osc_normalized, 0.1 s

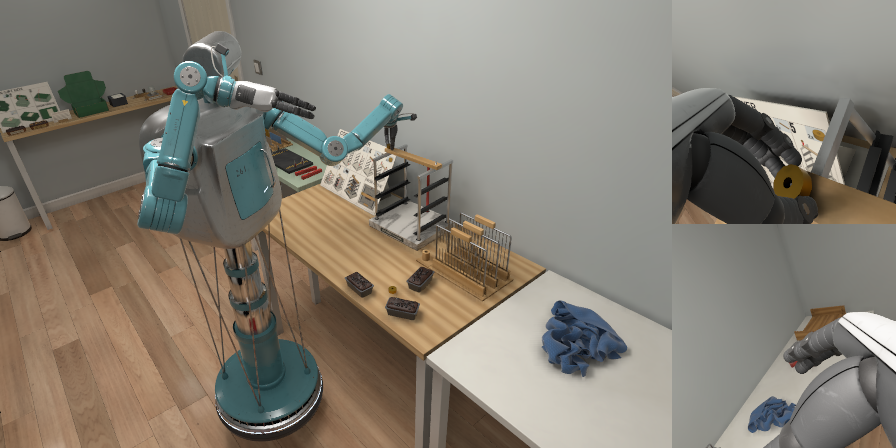R 419 -196 1549, 35 80 -49, 92 -39 1, 96, tips 15 -12 123, 21 106 124, 4 106 125. L 379 610 1125, 1 1 -100, 49 -87 0, 27, tips 16 -25 124, 24 -67 126, 6 -68 125. Base. Camera 952 -1103 1871, -38 76 -52, 91 40 -8

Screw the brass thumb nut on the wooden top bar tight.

[0.000, 0.000, 0.000, 0.000, 0.000, 0.000, -1.00, 0.000, 0.000, 0.000, 0.000, 0.000, 0.000, 0.000, 0.000, 0.000, 0.000, 0.000, 0.000, 0.000, 0.000, 0.000, 0.51, 0.000, 0.000, 0.000, 0.000, 0.015, 0.000, 0.000, 0.011, 0.000, 0.000, 0.000, 0.000]
